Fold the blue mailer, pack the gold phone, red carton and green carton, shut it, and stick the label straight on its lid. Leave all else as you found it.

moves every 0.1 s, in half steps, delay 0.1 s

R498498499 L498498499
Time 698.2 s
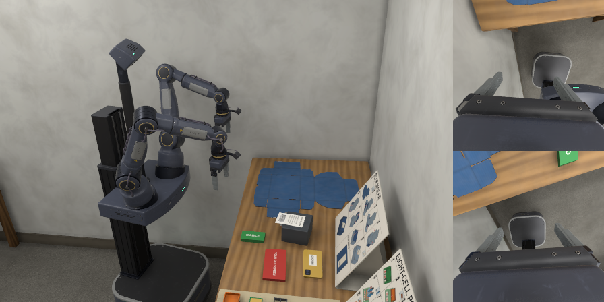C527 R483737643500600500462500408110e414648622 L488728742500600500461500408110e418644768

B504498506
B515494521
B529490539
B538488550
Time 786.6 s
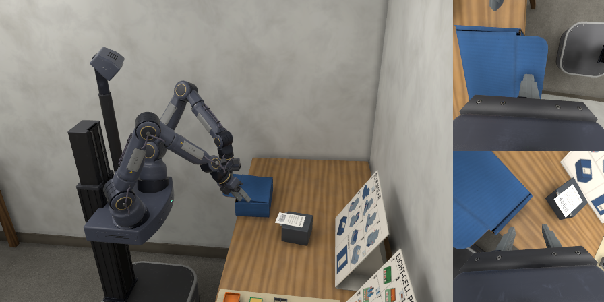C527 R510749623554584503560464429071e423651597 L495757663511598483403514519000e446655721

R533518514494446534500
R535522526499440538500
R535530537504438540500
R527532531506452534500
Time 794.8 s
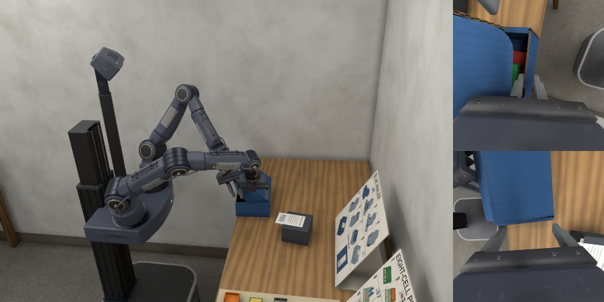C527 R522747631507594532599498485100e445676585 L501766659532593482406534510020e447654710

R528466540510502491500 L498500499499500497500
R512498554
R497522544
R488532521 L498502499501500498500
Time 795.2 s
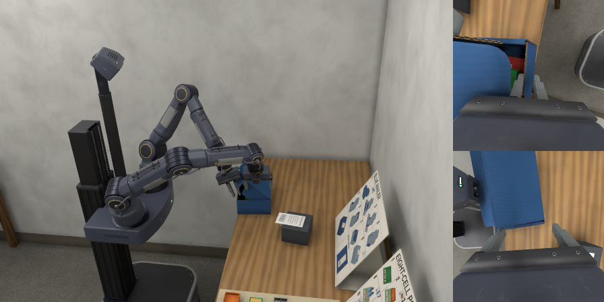C527 R525744639510593536599495484100e447677589 L501766659533593482407535509020e447653710

R484538509 L496500499500500496500
R483536504 L494494500500500494500
R486530503 L489478500499500497500
R491522501 L482462502499500502500
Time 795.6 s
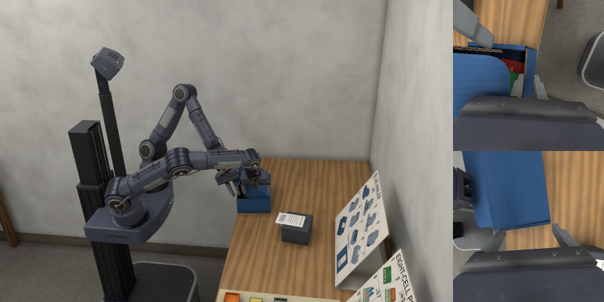C527 R522752640510593536599495484100e447678587 L500764658536591481408538509020e444652709

R495524502500502500500 L467462507502500507500
R495530502 L457466507502500507500
R496534500 L455468507500500504500
R496532500 L457470505
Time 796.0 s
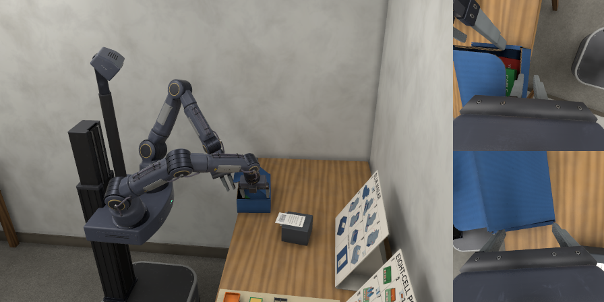C527 R522758640510593536598495483100e448680587 L492756660533593482407535509020e437648716

R496528499 L473482505
R498520499
R499518497
hold
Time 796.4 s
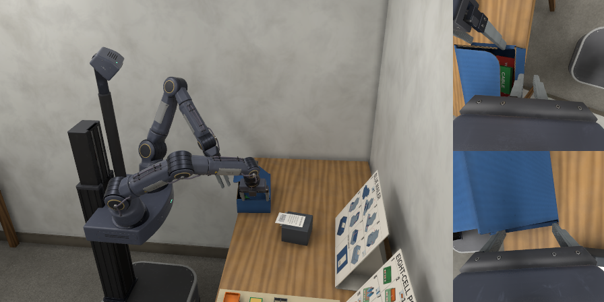C527 R521760641510592537598497483100e449681587 L489754660532593482407534509020e434647717

hold
hold
R498500495 L499494504501500509510
R496488492497498497500 L497488507502502518500
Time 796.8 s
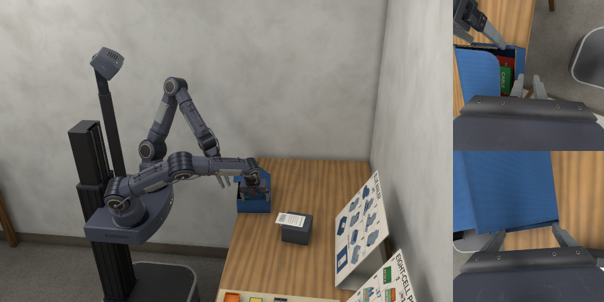C527 R521760640509592537598498483100e449681586 L489754661530594482406532509020e435647718

R496496492498492499500 L496486509503502520500
R493512495500486504500 L495486509503500520500
R496526499500488504500 L495488509502500522500
R499528502499496502500 L498488510502502522500
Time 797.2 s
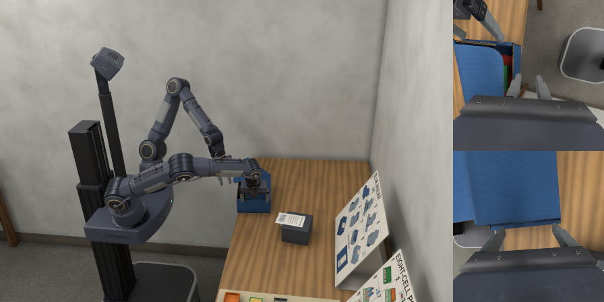C527 R521762639504592538600500490100e450684586 L488751663514598484402516510030e437649721

R504526501498502499500 L505488510503504520500
R511526498497504501500 L515488512503504520500
R519526494497508501500 L523488513503506520500
R522526491496510500500 L527488514503508520500
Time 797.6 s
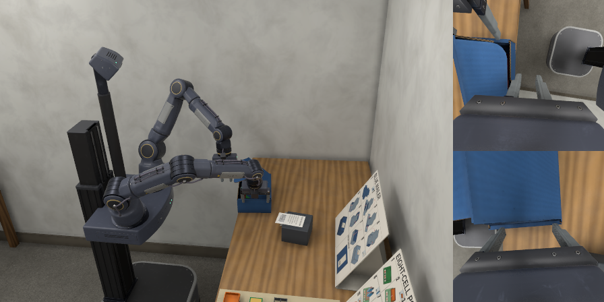C527 R523762639504592539599500489100e451686587 L491748665498599486401500514030e443653722

R521526491496510500500 L523486513505508521500
R518526492496508500500 L517488511505506521500
R512526492 L511492504
hold
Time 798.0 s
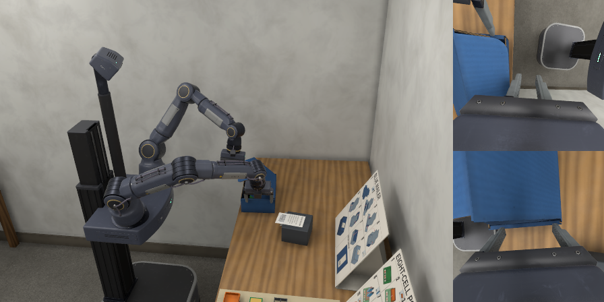C527 R526762639506592540599500485100e452687588 L495746668484598489403486518030e449657721

L500498500500500500500
hold
L502500501
L510500502501500503500
L518504503502498507500
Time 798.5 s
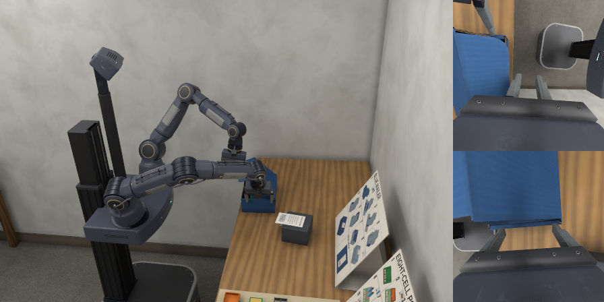C527 R526762639506592540599500485100e453688588 L496746668483598489403485518030e450657720

L522512500500498504500
L523522496500500496500
L526532495499498487500
L527538495497496480500
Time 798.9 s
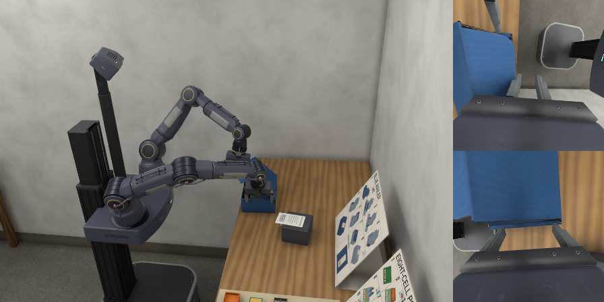C527 R526762639506592540599500485100e453688588 L501750667485598488402487517030e454660719

L528540493495496474500
L530538494494496470500
L526530495495496473500
L521526495496496475500
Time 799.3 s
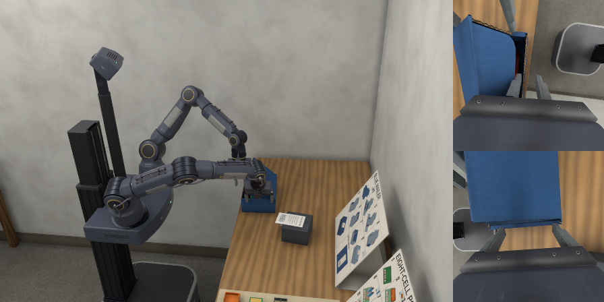C527 R526762639506592540599500485100e453688588 L507758666506599485401508514030e453660719

L514528497496496475500
L507530498496496475500
L500530500496498475500
L496524500497498480500
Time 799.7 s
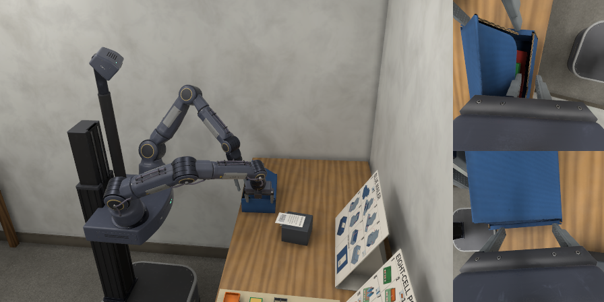C527 R526762639506592540599500485100e453688588 L509765666525595483404527511030e451657716

L496514499498498489500
hold
hold
L500500500
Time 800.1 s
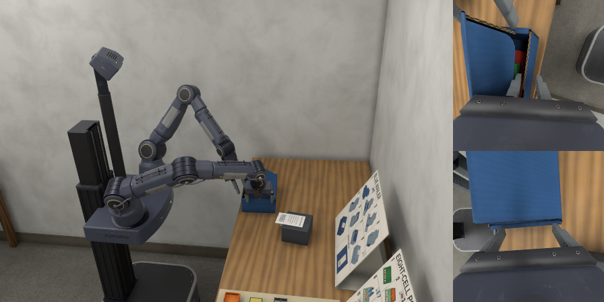C527 R526762639506592540599500485100e453688588 L508766666530594482406532510030e450656714

R500522494
R498500493
R498472493 L500500500498500499500
R507430494 L498500499499500497500
R518402492
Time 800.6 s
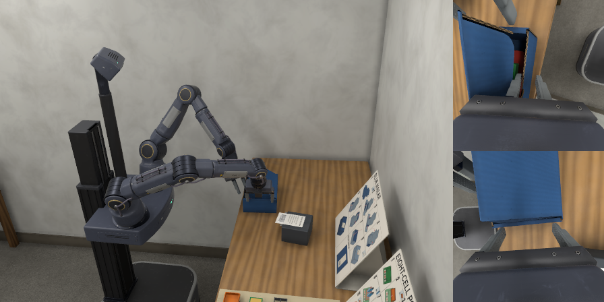C527 R527755638506592538599500484100e451685589 L509767666531593482406533510030e449656714

R536406501498502495500
R544426519497502490500
R531464544498502493500 L498500499499500497500
R511500555
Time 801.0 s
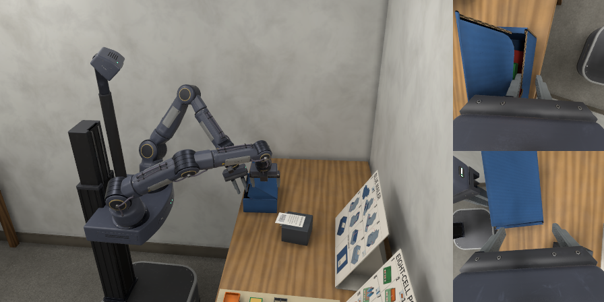C527 R535740642510593536598496483100e453685598 L508766666532593481407534510030e449655714

R495526541
R485532516 L497500501
R482530502 L497500501501498498500
R485530501
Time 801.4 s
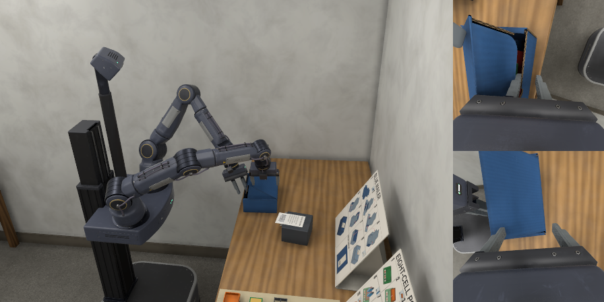C527 R533745647511592537598496483099e453684599 L508767666533593482407535510030e449655713

R485536501 L498496499498500495500
R487536501 L496488499496500492500
R491532501 L489472500
R494526500 L482460502500500500500
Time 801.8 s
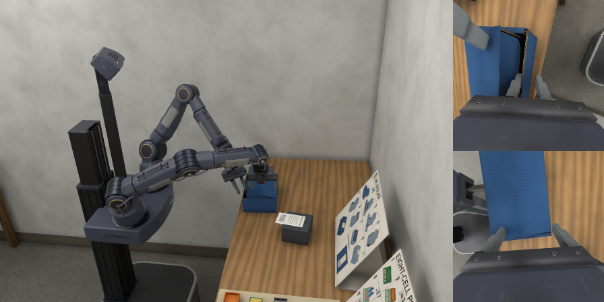C527 R531751647510593537598497483100e453685597 L507765666535592481408538509030e446653713

R494528500 L470458506502500505500
R494534500499500497500 L457462507502500507500
R496538499 L452466508
R498534499 L457470507
